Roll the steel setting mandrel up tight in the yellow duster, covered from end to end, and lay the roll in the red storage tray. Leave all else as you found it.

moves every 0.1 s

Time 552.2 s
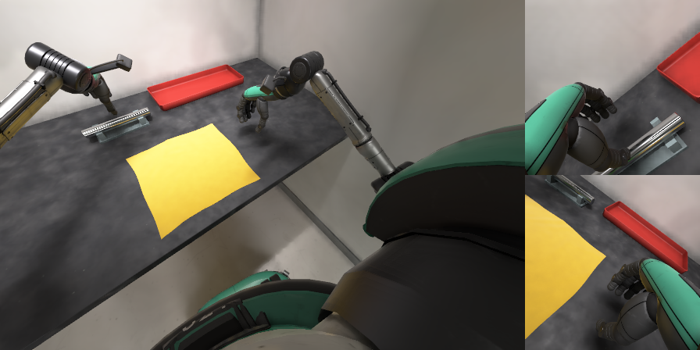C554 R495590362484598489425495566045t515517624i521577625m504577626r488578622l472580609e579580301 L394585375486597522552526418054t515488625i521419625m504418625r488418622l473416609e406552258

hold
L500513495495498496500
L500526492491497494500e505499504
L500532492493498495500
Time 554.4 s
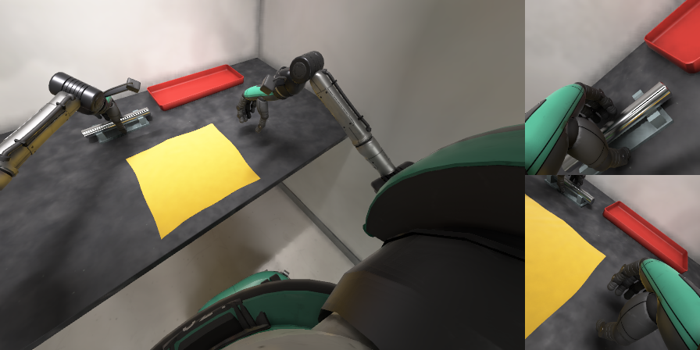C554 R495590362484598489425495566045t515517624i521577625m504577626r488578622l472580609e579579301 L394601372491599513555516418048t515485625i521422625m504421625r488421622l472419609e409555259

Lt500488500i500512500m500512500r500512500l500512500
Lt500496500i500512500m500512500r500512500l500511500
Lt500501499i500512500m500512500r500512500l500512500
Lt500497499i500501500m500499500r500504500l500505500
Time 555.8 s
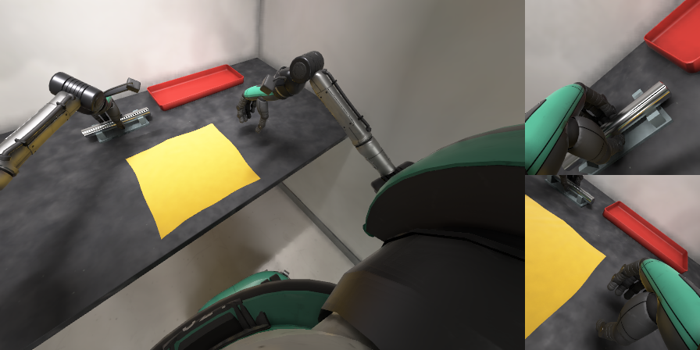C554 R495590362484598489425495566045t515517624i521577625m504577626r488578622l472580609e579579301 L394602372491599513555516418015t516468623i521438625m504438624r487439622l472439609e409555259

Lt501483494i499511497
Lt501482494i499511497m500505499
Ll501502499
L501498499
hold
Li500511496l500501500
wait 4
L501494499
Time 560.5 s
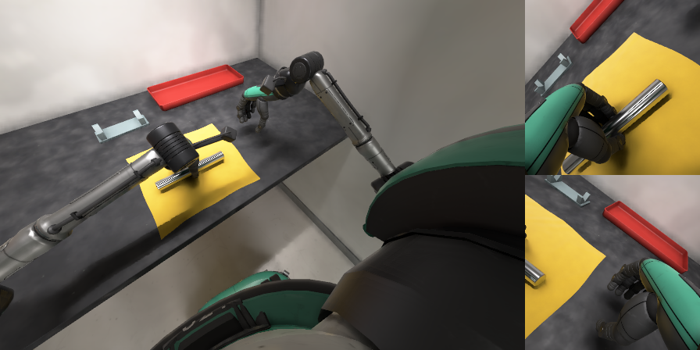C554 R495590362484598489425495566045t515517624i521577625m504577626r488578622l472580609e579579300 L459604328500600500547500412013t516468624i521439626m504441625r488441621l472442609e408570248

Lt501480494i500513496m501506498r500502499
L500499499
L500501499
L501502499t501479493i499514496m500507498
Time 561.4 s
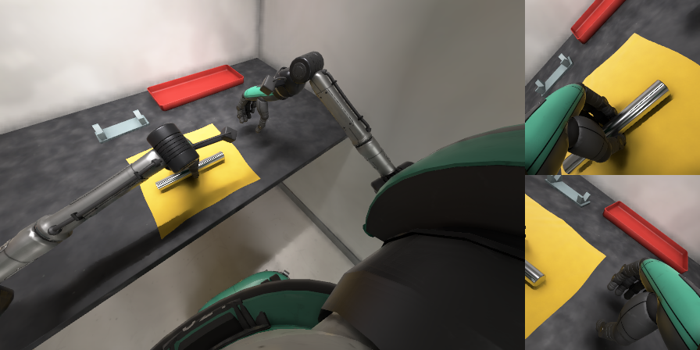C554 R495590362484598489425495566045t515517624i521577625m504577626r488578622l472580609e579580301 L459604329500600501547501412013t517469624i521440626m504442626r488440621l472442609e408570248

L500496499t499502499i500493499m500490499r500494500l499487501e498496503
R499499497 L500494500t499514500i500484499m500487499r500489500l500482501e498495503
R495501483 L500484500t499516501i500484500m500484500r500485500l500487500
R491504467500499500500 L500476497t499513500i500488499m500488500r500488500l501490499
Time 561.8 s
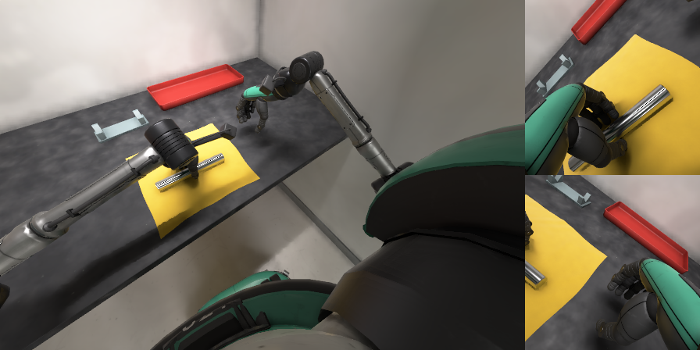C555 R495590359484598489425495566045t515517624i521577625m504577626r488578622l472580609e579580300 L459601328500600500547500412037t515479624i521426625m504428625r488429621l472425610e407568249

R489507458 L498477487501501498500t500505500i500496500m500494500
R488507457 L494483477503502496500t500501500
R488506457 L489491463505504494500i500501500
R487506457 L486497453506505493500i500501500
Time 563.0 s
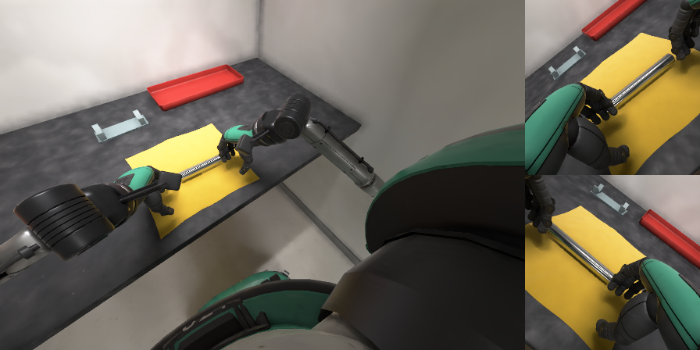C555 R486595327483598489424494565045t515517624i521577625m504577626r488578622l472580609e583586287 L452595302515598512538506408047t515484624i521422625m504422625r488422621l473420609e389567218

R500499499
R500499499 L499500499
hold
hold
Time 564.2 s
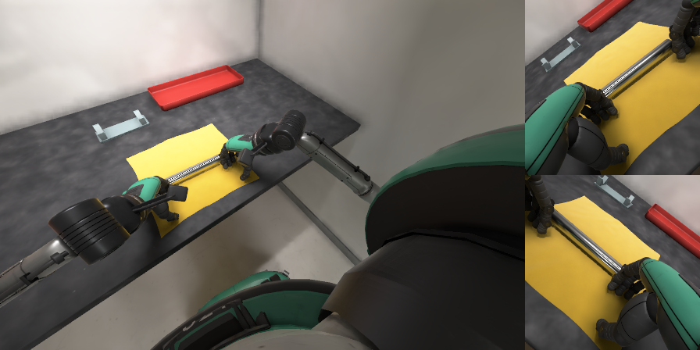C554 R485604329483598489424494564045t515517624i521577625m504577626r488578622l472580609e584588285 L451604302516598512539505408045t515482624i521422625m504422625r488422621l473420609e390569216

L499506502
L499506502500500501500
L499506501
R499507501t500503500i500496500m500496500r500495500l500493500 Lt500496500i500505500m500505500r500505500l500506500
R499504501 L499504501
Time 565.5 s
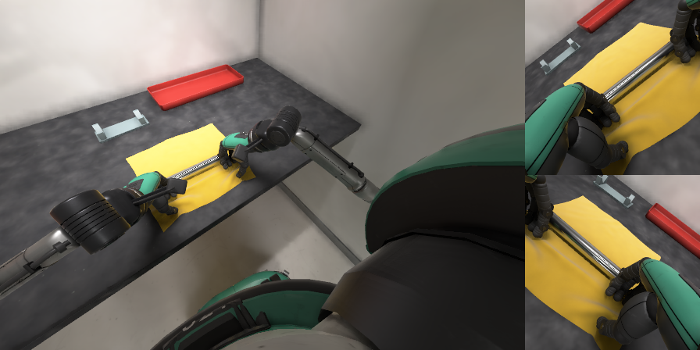C554 R483603330484598489423495564030t516521624i521566625m504566625r488564622l472564609e581588286 L450604305516598512539505408028t516478624i521436625m504435625r488435621l473436609e390569217

R496502503t499505500i500496500m500497501r500495500l500496500 L497503504t499495500i500505500m500504500r500504500l500505500
R497502502t500505500i500496500m500497501r500495500l500496500 L497503504t499495500i500505500m500504500r500504500l500505500
R498502502t500506500i500496500m500496501r500495500l500496500 Lt499495500i500505500m500504500r500504500l500505500
R498502502t500506500i500496500m500496500r500494500l500496500 L498503503t499495500i500505500m500504500r500504500l500505500
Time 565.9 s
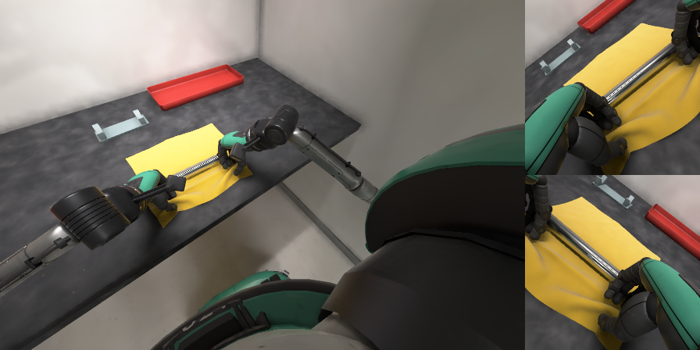C554 R482603331484598489423495564020t515526624i521561625m504561625r488557622l472558609e580588287 L450604306516598512539505408017t516474624i521442625m504441625r488440621l473442609e390569218

R498502502t500506500i500496500m500496500r500494500l500496500 Lt499495500i500505500m500504500r500505500l500505500
Rt500506500i500495500m500496500r500494500l500496500 Lt499495500i500505500m500504501r500505500l500505500
Rt500505500i500495500m500496500r500495500l500496500 L499503501t499495500i500506500m500504501r500505500l500505500
Rt500505500i500495500m500496501r500495500l500495500 Lt499495500i500506499m500504500r500505500l500505500
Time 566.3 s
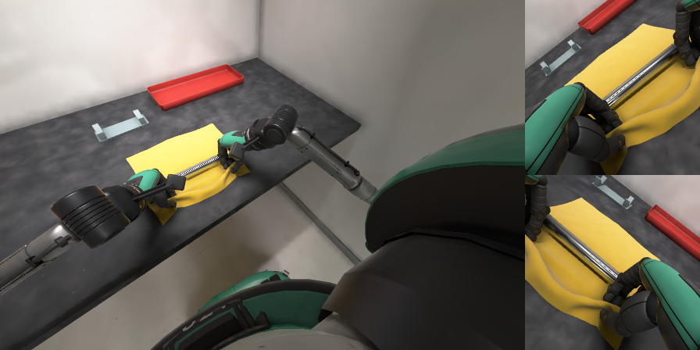C554 R482603331484598489423495564007t515533624i521556625m504555625r488550622l472553609e580588287 L449604307515598513539506408006t515468624i521448626m504446625r488446622l472448609e391569218

Rt500505500i500495500m500496501 Lt500495500i500505499m500504500r500505500l500503500
Rt500505500i500495500m500496501 Lt500495500m500504501r500505500
Rt499506500i500495499m500495500 Lt500494500m500504501r500504500
Rt499506500i500495499m500495500 Lt500493499m500504500
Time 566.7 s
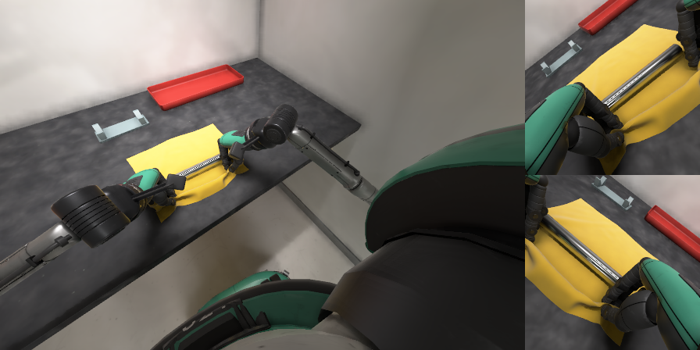C554 R481603331484598489423494564000t515537625i521551626m504550626r488547622l472549609e579588287 L449604307515598513539506408000t515464625i521451625m504450625r488452622l472451609e391569218

R501502500t500507500 L500502499t500492499m500503500
R502499501t500506499i500497499m500499500 L499499498t500493498i499504499m500501500
R502495502t501512496i499494498m500497498 L497495499t501487496i499508497m500502499
R501490504t501518493i499491496m500495497 L496491500t502482493i499511495m501505497
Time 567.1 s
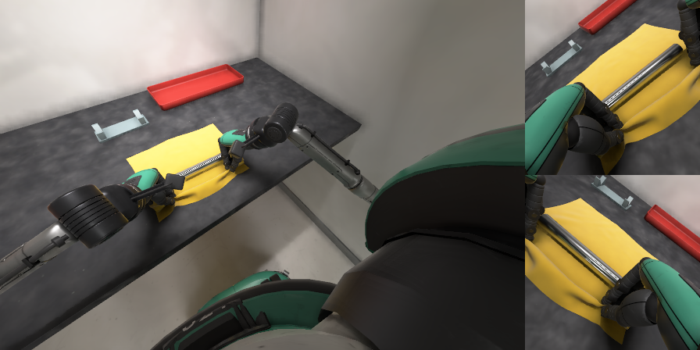C555 R482602332484598489423495564000t515537626i521550626m504549626r488547622l472549609e579588288 L449603307515598512539505408000t515463625i521449626m504452626r488453622l472451609e390569217

R499487505t502519493 L495487503t501486495i499509496m500503498
R496485507t501514496i499493498m500496499 L494485505t501491497i499507497m500502499e496491505
R494485509t501511497m500497499 L492485509
R490487514 L489487513
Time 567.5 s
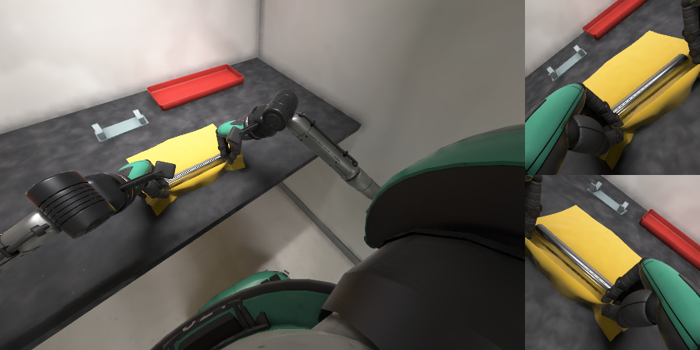C554 R481597334484598489423495564000t515538626i522551626m504548626r488547622l472549609e576587292 L447597309515598512539506408000t515462625i522449626m504452625r488453622l472451609e389566219

R488491517 L487490517
R485495521 L485494520t500491497
R484499522t501513496i499492497 L483499521
R484503522t501514495i499491497m501496498 L483503521t501489497i498509497
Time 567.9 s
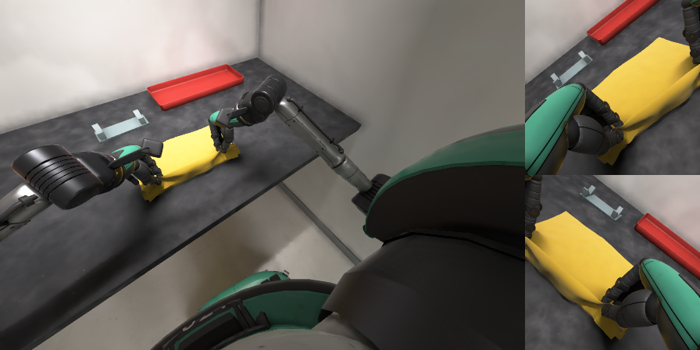C554 R475595342484598488423495564000t515538626i521551626m503548626r488547622l472549609e569586298 L441595316515598512539505408000t515462625i522449626m504452625r488453622l472451609e389565222

R486506520t501516495i499490497 L485506519t501488496i498510497m501503499
R488509518t501517494i499490496 L487509517t501486495i498511496
R490511516t502518494i498489496m501495498 L488511515t502484495m501504498
R491513514t502519493m500495497 L489513513t502483494i499512496m500504498
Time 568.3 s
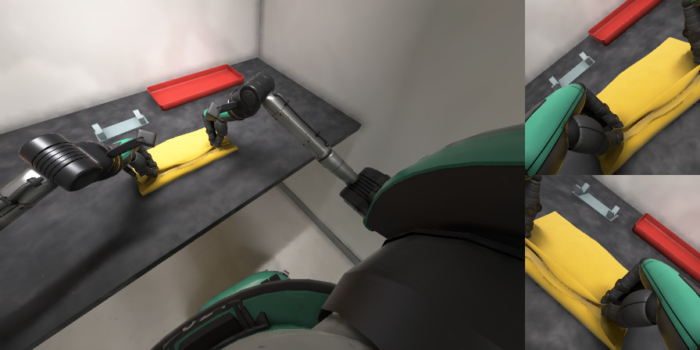C554 R469598349484598488423496564000t515538626i522550625m504548626r488547622l472549609e563586301 L435598324515598512539505408000t515462625i521449626m504452625r488453622l472451609e390565224

R493512511 L491512510
R496507506 L495508505
R499502502501501501500t502519493
hold
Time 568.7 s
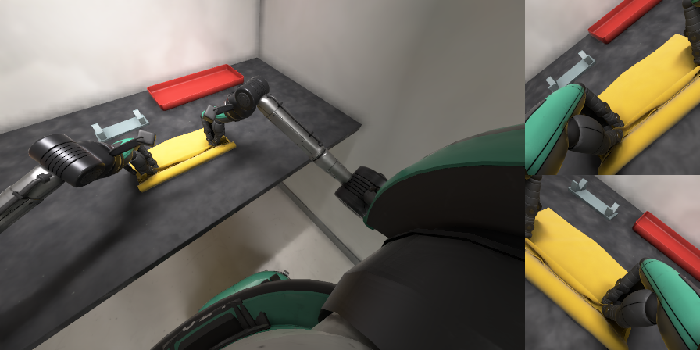C555 R467601352484598489423495564000t514539625i521551626m503548626r488547622l472549609e561586301 L433601327516598512539505408000t515461625i523449626m504452625r488453622l472451609e390566225

hold
Rt502518494
R500500501t502517494i499490496m501496498 Li497511496
R499500503t501510496i500497498m501502499r499506500l499505501 L498501502t501492496i498504498m500497499r499495501l499495501
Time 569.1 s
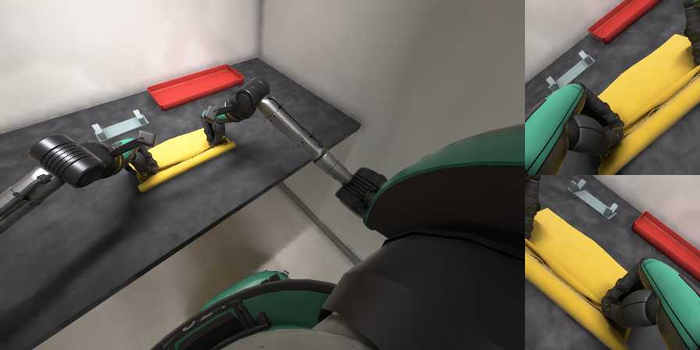C554 R467601352483598489424494564000t515539625i521551626m503548626r488547622l472549609e561586301 L433601327515598512539505408000t515461625i522449626m504452625r488453622l472451609e390566225

R498499504t501497498i500508500m500512500r500511500l499512501 L497500504t500504499i499492500m500488500r499486501l499486501
R497497505t500489499i499515500m501516500r499521502l500517500 L496498505t500511500i500486500m500484500r499482500l500485500
R496494505t500486500i499514499m501515500r500515500 L496493505t500513501i500485499m500485500r501487499l501486499e498494504
R496486504i500509500 L497485504i500491499r501492499
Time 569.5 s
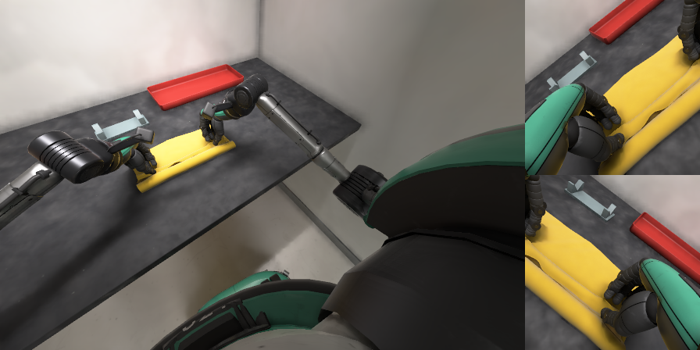C554 R466600354484598489424494564018t515531624i521564626m504563625r487565623l472565609e559585302 L432601328515598512539505408017t515469624i521436626m504437625r487436622l472436610e390565226

R498478502t500496500m500503500l501504500 L498477502t500504500m500497500
R500471499 L501471500l500498500
R501470498i500499500 L502471498
R501480498 L502481498
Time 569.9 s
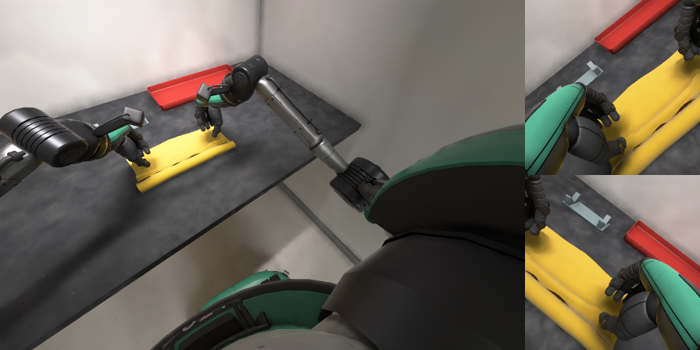C554 R466590355484598489424494564025t515527624i521567626m504566625r487567622l473569609e557582306 L432590329515598512539506408024t515473624i521433625m504434625r488433621l472431609e389562228

hold
hold
hold
hold
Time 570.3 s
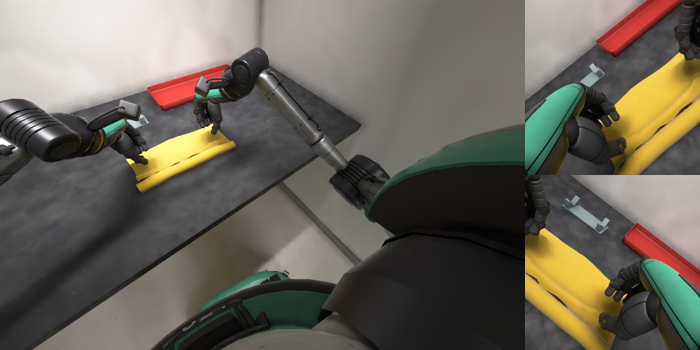C554 R466588354484598489424494564024t515527624i521566626m504566625r487567622l473569609e557582307 L432589328515598512539505408024t515473624i521433625m504434625r488433621l472431609e389561228

hold
R500499501 L501500501
hold
hold
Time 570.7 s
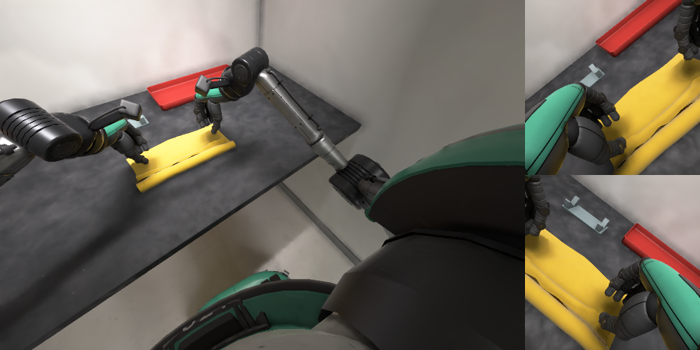C554 R466588355484598489424494564024t515527624i521566626m504566625r487567622l473569609e557582307 L432589329515598512539505408024t515473624i521433625m504434625r488433621l472431609e389561229

hold
Lt501500500i500499501
Lt517492500i501488502m500493502r500499501
Lt541474491i502462497m500475505r499488502l498495500
Lt549455475i504439483m500443498r497455498l495484499
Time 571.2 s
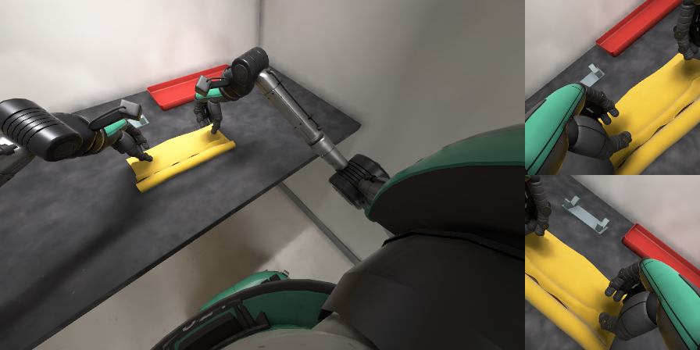C554 R466588355484598489424494564024t515527624i521566626m504566625r487567622l473569609e557582307 L432589329515598512539505408029t534465624i522418627m504425628r487430622l472430609e389561229

Lt532444460i504441473m501431483r496441488l490464490
Lt502447458i503467480m501447478r497446480l490459482
Lt492467472i501487489m501474483r498464477l493468482
Lt488483487i501493493m500490491l498485489
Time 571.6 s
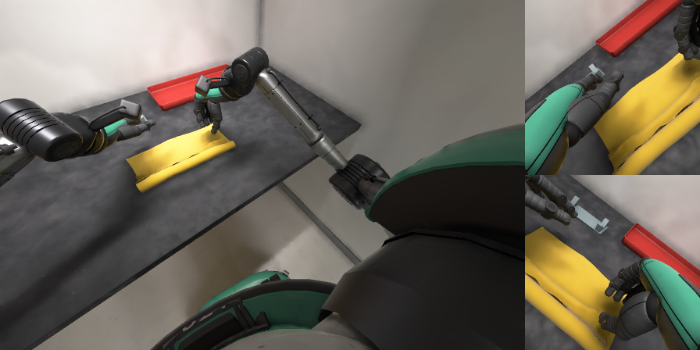C554 R466588355484598489424494564024t515527624i521566626m504566625r487567622l473569609e557582307 L432589329515598512539505408029t563402577i526362603m504354610r483363605l461386594e389561229

Lt493495497m500492492r499492492l500492493
R501500502t500497500i500504500m500504500r500504500l500504500 L504502500501499500500t495498501l500495494
R504501510t500491500i500510500m500509500r500509500l500509500 L519510502506495503500t497499500
R508501519t500488500i500512500m500512500r500512500l500511500 L536519504511491505500
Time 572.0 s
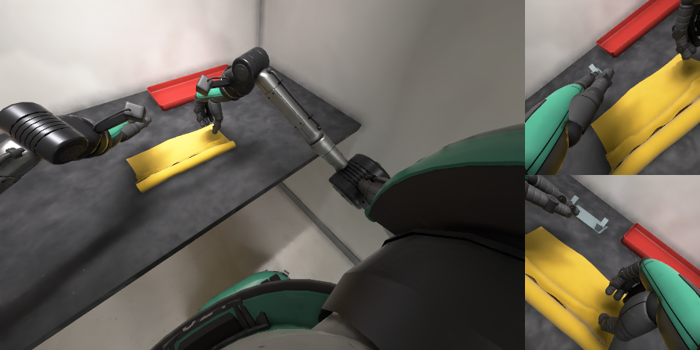C554 R466588356484598489424494564031t515524624i521570626m504570625r487571622l473573609e557582307 L434590329514598516541509409030t556397575i527357597m504346602r482355597l461378586e391563229

R510501524i500509500l500509500 L546523505514489507500
R510501524 L548523505515489507500e530527519
R509501524 L547523505515489507500e534526520
R509500524 L546524505515489507500e539526521
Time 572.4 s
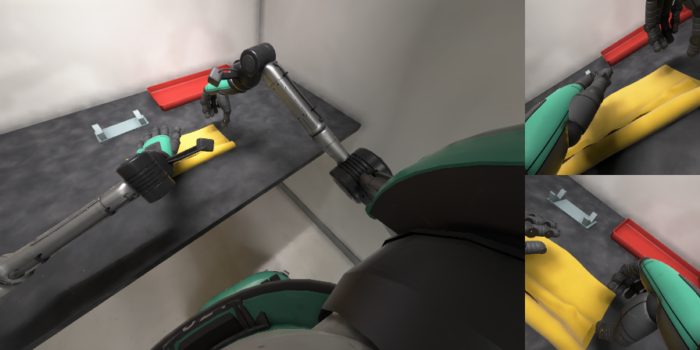C554 R470589366484598489424495564049t515515624i521579626m504579625r487580622l472582610e557579309 L452599332501593536553530421029t555396574i527356597m504346602r482355597l460377585e402574236

R509501523 L546525504515489507500e544526520
R510501523 L543525504515489507500e544523518
R509501523 L534524504512492505500
R509501524 L523525503507495504500
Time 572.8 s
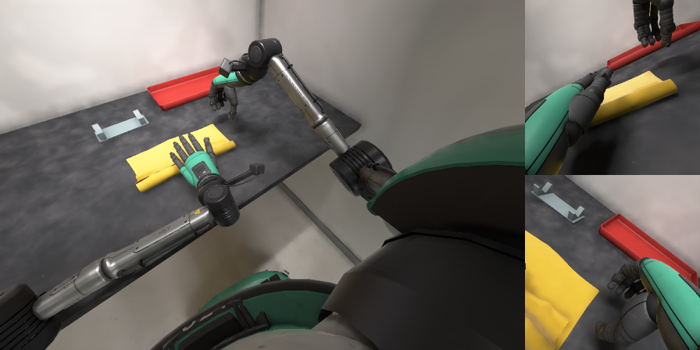C554 R474589375484598489423495564049t515515624i521579626m504579625r487580622l472582610e556576312 L469609334487584553560549437029t555396574i527356597m504346602r482355597l460377585e419583243

R508500524 L511523501503498502500
R508501521 L502520502
R505501512 L491513511501500500500
R502500505 L484508520501499500500l499502502e497495505
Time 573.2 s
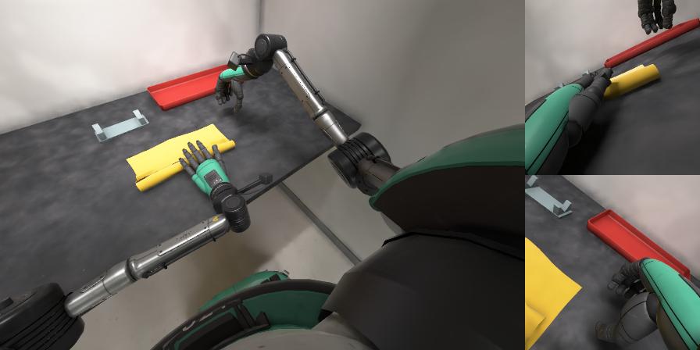C554 R477590384484598489423495564050t515515624i521579626m504579625r487580622l472582610e555573315 L471616336484582555560553440029t555396574i527356597m504346602r482355597l461373579e424585244

L480505525502499500500l498503505e496492507
L479504526502500500500l498506508
L479504526502500500500l498505506
L479505527501500499500l498505507
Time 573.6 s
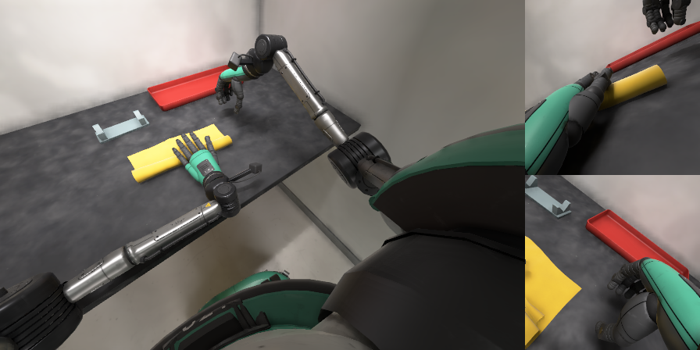C554 R477590384484598489423494564050t515515624i521579626m504579625r487580622l472582610e555573315 L463616347480579558559557442029t555396574i527356597m504346602r482355597l461374581e423583248

L478505527502500498500l498506507
L477505528502500498500l498508510e498493508
L477506527502500498500l499507508e499492509
L477505526502499498500l498507507e500493508
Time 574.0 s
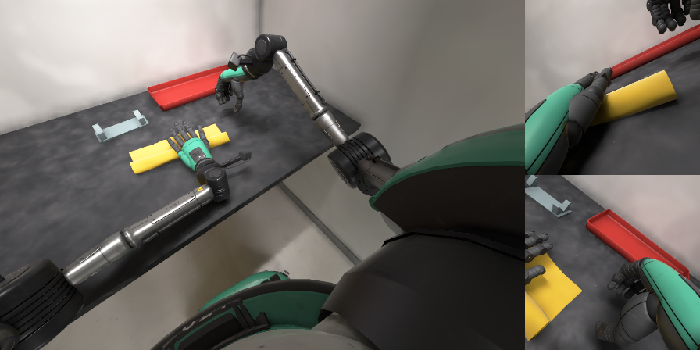C554 R477590384484598489423495564050t515515624i521579626m504579625r487580622l472582610e555573315 L455615358478578559558559443029t555396574i527356597m504346602r482355597l460378586e423579252

L477504524503499498500l499506506e501494507
L477503524l499503503
L477502524l500502502
L479501522t500500501l500498498
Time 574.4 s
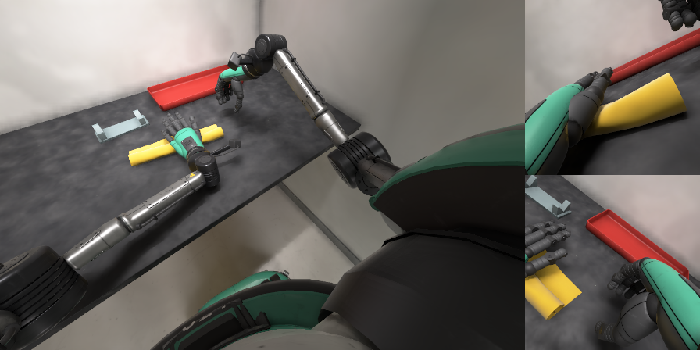C554 R477590384484598489423494564050t515515624i521579626m504579625r487580622l472582610e555573315 L448614367477577560558560445030t555396574i527356597m504346602r482355597l459383591e425576256

L487497513l501496496
L496493501l501495495
L505490491l501496496
L512487484
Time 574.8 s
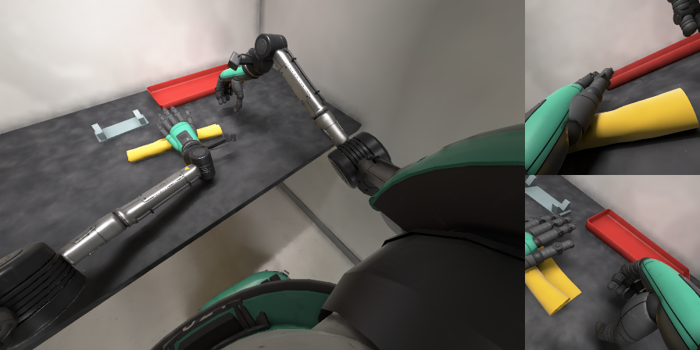C555 R477590384484598489423495564050t515515624i521579626m504579625r487580622l472582610e555573314 L446612368478577560559559445030t556396575i527356597m504346602r482355597l460378586e424575255

L519489477499501498500e491502492
L523493473496502497500e491503491
L526497470494502496500e494505491
L524499472494502496500e497507491
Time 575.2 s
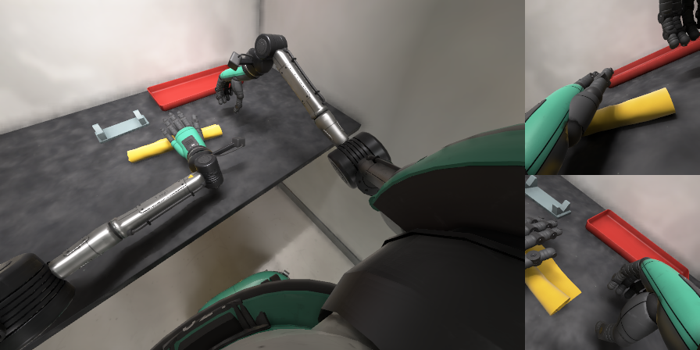C554 R477590384484598489423495564050t515515624i521579626m504579625r487580622l472582610e555573315 L455609358482580557560555442030t556396575i527356597m504346602r482355597l460377585e421577252

L516500482496501497500e499504495
L506500493
hold
hold
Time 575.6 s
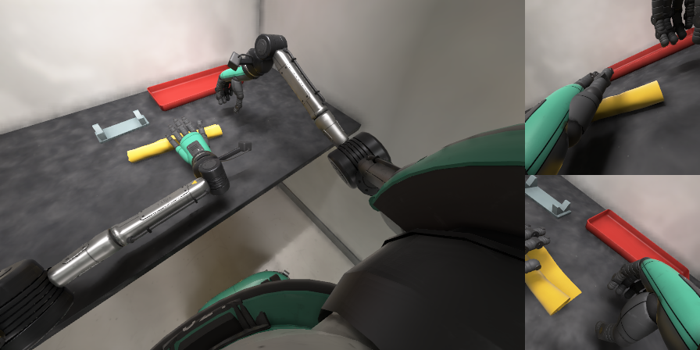C554 R477590384484598489423495564050t515515624i521579626m504579625r487580622l472582610e555573315 L459609354485582555561552440030t556396575i527356597m504346602r482355597l460377585e421578251

L499501501
L494504508
L489507515
L489511515
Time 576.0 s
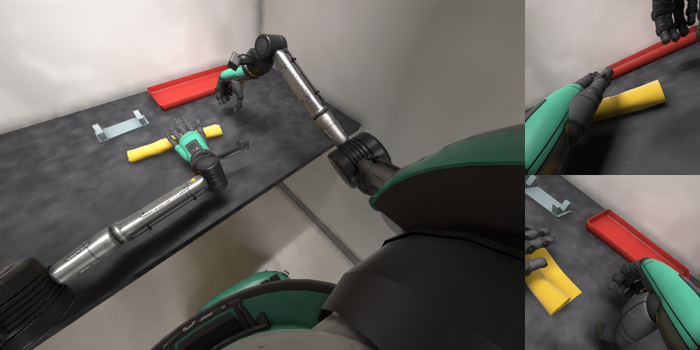C554 R477590384484598489423495564050t515515624i521579626m504579625r487580622l472582610e555573315 L457611357485582555561551439030t556396575i527356597m504346602r482355597l460377585e421578251

L492514510
L496515504
L498513502
L493511509501500500500
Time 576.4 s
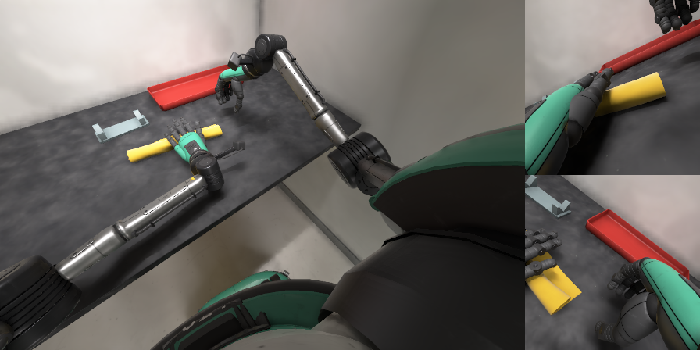C554 R477590384484598489423494564050t515515624i521579626m504579625r487580622l472582610e555573315 L455615360484582555560552440030t556396575i527356597m504346602r482355597l461374582e423578252

L485510518501499500500l499504504
L480509525502499500500e505493510
L479508526502499499500l498505506e505492511
L479506525503499499500l497504505e506492511
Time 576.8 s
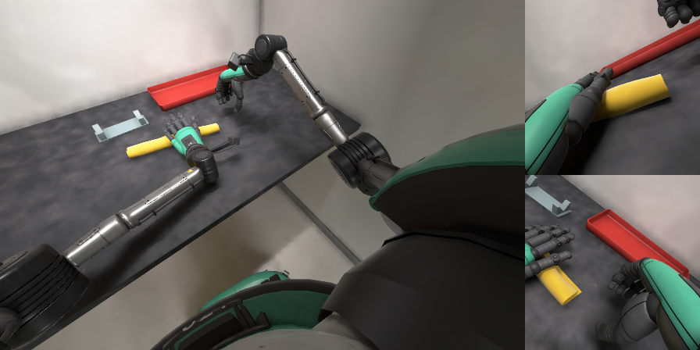C554 R477590384484598489423495564050t515515624i521579626m504579625r487580622l472582610e555573315 L448616369481581556559555441030t556396575i527356597m504346602r482355597l461376583e425575256

L479505524
L478506524503500498500l498504503
L478504523504499499500l499502502
L484498516
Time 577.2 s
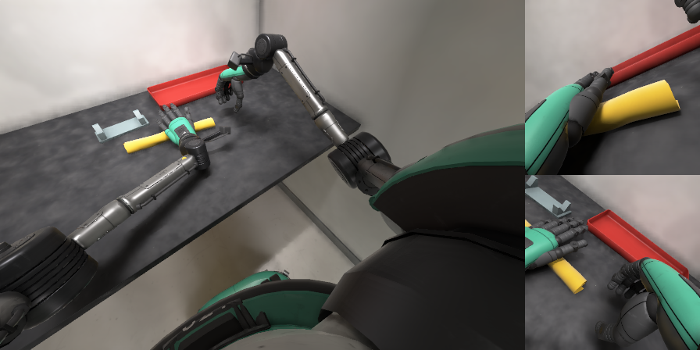C554 R477590384484598489424494564050t515515624i521579626m504579625r487580622l472582610e555573315 L441615379480579558559557443030t556396575i527356597m504346602r482355597l459380588e429572261

L492490507502500499500l500499499
L495479500501501498500t499500499l500499498
R498499499 L494473494499502498500l501498498
R488500496 L489474488494505496500l501498498e468491490
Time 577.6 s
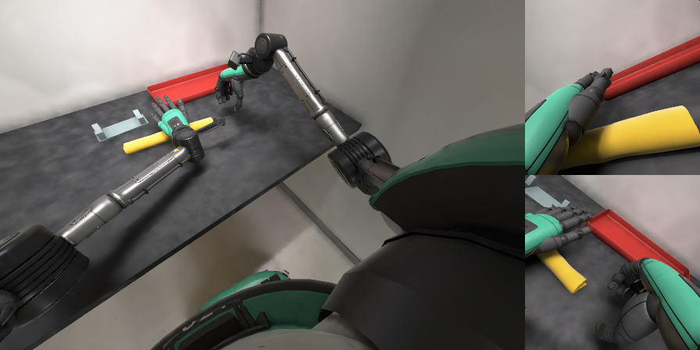C555 R477590384484598489424495564050t515515624i521579626m504579625r487580622l472582610e555573314 L438608379481579558560556442030t555396574i527356597m504346602r482355597l459379586e425570260

R477502494 L484479484489508495500t501500500l501498499
R471503493 L480483481486510493500t500500501
R469504493 L479485479485510493500
R470503493 L479485478485510493500t500500501
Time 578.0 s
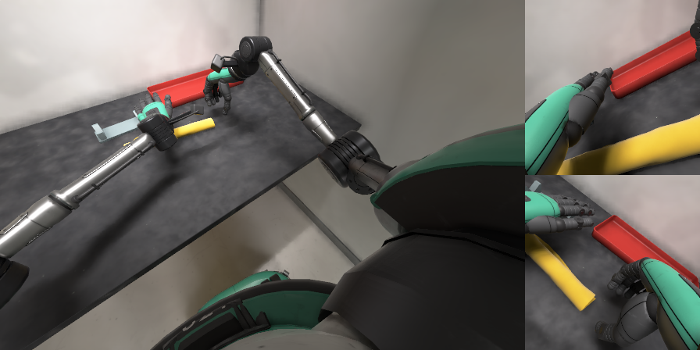C554 R466591381484598489423495564050t515515624i521579626m504579625r487580622l472582610e548573315 L432602371494589545555540427030t555396575i527356597m504346602r482355597l460377585e410566254

R471503492 L479485479486510493500t501500500e470481484
R471502493 L479486478486511493500
R470503493 L479485479485510493500
R470503493 L479486479485510493500
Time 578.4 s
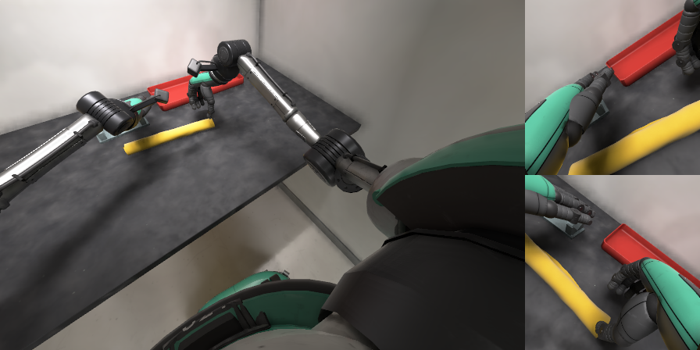C554 R454592379484598489423495564050t515515624i521579626m504579625r487580622l472582610e540572315 L423596362507596526547520414030t556396575i527356597m504346602r482355597l460377585e399559248

R473503493 L481487480486510493500
R483502495 L487491487491506495500t501500500
R493500498
hold
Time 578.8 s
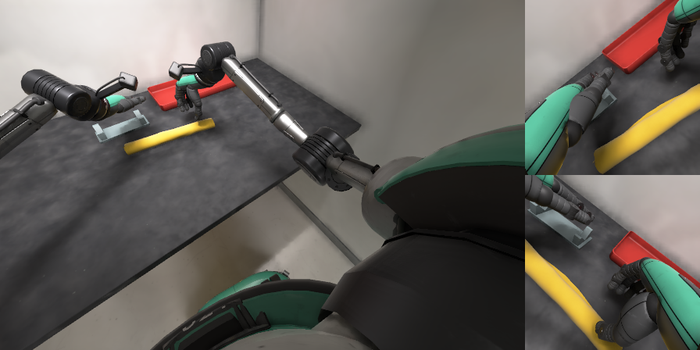C554 R446593377484598489423495564050t515515624i521579626m504579625r487580622l472582610e535571315 L419593356516598512539505408030t557397574i527356597m504346602r482355597l460377585e395554246

hold
Lt498499500
Lt501501501i499502502m500501501
Lt517518511i496510510m499522516r501509509l500501501
